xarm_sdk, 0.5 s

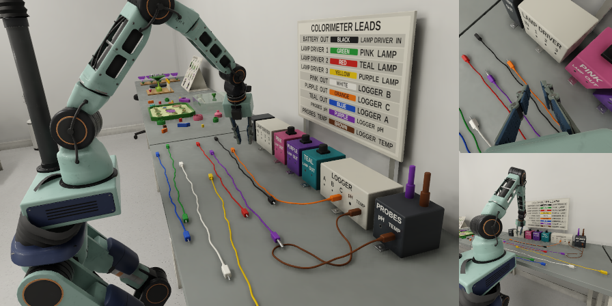R 555 231 874, 21 36 -91, 87 -50 0, 30. Base. Camera 160 -967 1266, 25 91 -33, 95 -29 -7
arm.set_servo_cartesian([555.2, 231.0, 874.3, 180.0, -24.8, 60.0])
arm.set_gripper_position(184)
base.move(0.0, 0.0, 0.0)

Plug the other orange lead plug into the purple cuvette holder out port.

arm.set_servo_cartesian([543.1, 332.0, 857.4, 179.9, -25.0, 75.9])
base.move(0.2, 0.0, 0.0)
